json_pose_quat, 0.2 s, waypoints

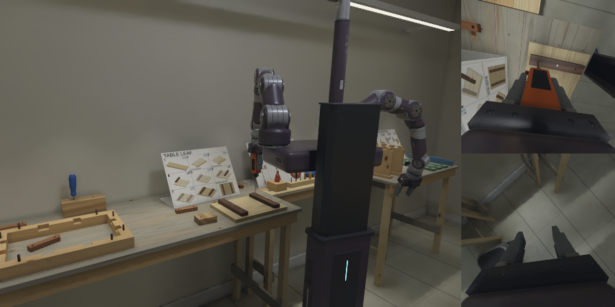R 140 -632 896, 45 -12 -88, -26 -96 0, 55. L 444 85 1017, 1 -1 -100, -97 -25 -1, 46. Base. Camera -1053 763 1414, 92 -33 -20, -33 -94 2
{"right": {"position": [0.140, -0.632, 0.896], "rotation": [0.030, 0.962, -0.130, 0.239], "gripper": 0.055}, "left": {"position": [0.444, 0.085, 1.017], "rotation": [0.000, -0.791, 0.612, -0.009], "gripper": 0.046}, "base": [0.000, 0.000, 0.000]}

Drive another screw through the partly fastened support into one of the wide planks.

{"right": {"position": [0.141, -0.631, 0.896], "rotation": [0.031, 0.961, -0.127, 0.243]}, "left": {"position": [0.443, 0.085, 1.007], "rotation": [-0.002, -0.790, 0.613, -0.007], "gripper": 0.036}, "base": [0.000, -0.001, 0.000]}
